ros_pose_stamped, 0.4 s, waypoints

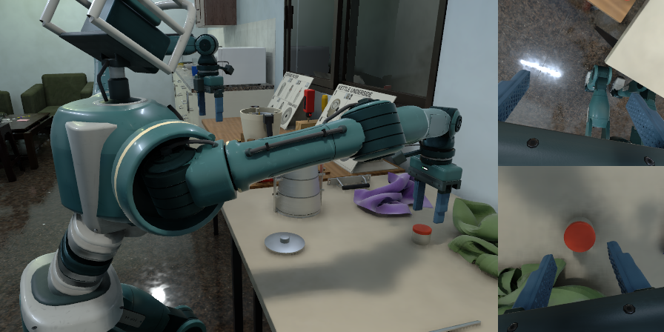R 616 -294 77, 0 0 -100, 29 96 0, 59. L 366 312 234, 0 0 -100, 0 -100 0, 110. Base. Camera -134 -745 455, 49 81 -32, 85 -52 -1
right_pose: {position: {x: 0.6163, y: -0.2942, z: 0.0773}, orientation: {x: 0.147, y: 0.989, z: -0.002, w: 0.001}}
right_gripper: {position: 0.0585}
left_pose: {position: {x: 0.3661, y: 0.3116, z: 0.2341}, orientation: {x: -1.000, y: -0.001, z: 0.000, w: 0.000}}
left_gripper: {position: 0.1100}
base: {forward: 0.0000, left: 0.0000, turn_left: 0.000}

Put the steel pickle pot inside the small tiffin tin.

right_pose: {position: {x: 0.6094, y: -0.2917, z: 0.0353}, orientation: {x: 0.148, y: 0.989, z: -0.001, w: 0.001}}
left_pose: {position: {x: 0.3661, y: 0.3117, z: 0.2340}, orientation: {x: -1.000, y: -0.001, z: 0.000, w: 0.000}}
base: {forward: -0.0002, left: 0.0001, turn_left: 0.000}
